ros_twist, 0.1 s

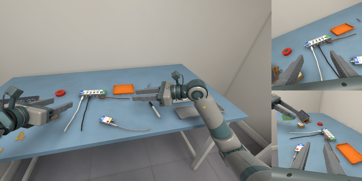R 571 -139 156, 52 79 -32, 84 -55 -1, 40. L 604 205 153, 82 -32 -47, -41 -91 -10, 80. Camera 139 -22 504, 79 -21 -58, -25 -97 0

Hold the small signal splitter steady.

right_twist: {linear: {x: -0.073, y: 0.117, z: -0.125}, angular: {x: -0.19, y: 0.20, z: -0.01}}
right_gripper: {position: 0.040}
left_twist: {linear: {x: -0.083, y: -0.201, z: -0.110}, angular: {x: 0.06, y: 0.39, z: -0.19}}
left_gripper: {position: 0.080}
